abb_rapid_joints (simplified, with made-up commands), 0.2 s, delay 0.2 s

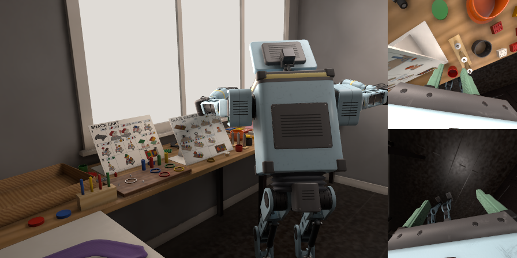R joints 121 67 -89 112 -85 95 -126, 449 -353 200, 0 0 -100, -16 -99 0, 110. L joints 106 34 -73 81 82 -101 49, 580 223 176, -1 -1 -100, 8 -100 1, 41. Torso joints 428. Base. Camera -1361 411 584, 97 4 -22, 3 -100 -4
T_ROB_R: MoveAbsJ [120.5,67.4,-89.3,112.3,-85.4,95.1,-125.5], v10, fine, tool0;
T_ROB_R: g_MoveTo 110.0;
T_ROB_L: MoveAbsJ [106.3,34.5,-73.1,81.2,82.1,-101.2,49.5], v10, fine, tool0;
T_ROB_L: g_MoveTo 41.2;
Set_torso [427.8];
Set_base [0.0,0.0,0.0];

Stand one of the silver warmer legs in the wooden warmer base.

T_ROB_L: MoveAbsJ [106.6,27.1,-74.0,66.2,78.8,-98.2,39.7], v300, fine, tool0;
T_ROB_L: g_MoveTo 36.1;
Set_base [-0.2,0.0,0.0];
